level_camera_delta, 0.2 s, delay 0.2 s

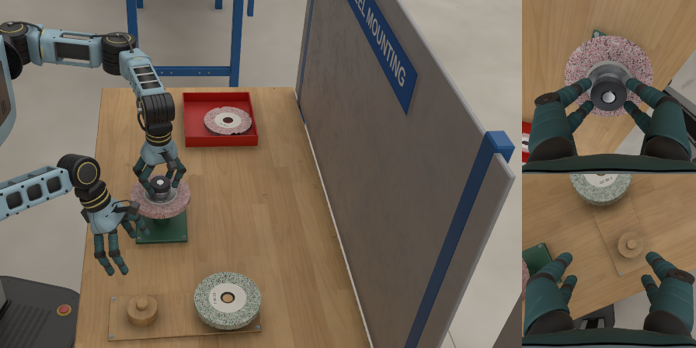R -211 1053 956, 42 90 -12, -27 0 -96, 98, tips 19 -57 131, 19 57 131, -19 57 131, -19 -57 131. L -170 1057 1192, 0 100 0, -88 0 -48, 45, tips 19 30 130, 19 -31 131, -19 -31 131, -19 30 131. Base. Camera 1199, 5 65 76, 100 -8 0

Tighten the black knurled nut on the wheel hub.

R500500500500500500499m500500500r500500500 L500499500500387500501t500500500i500500500m500500500 B500500500
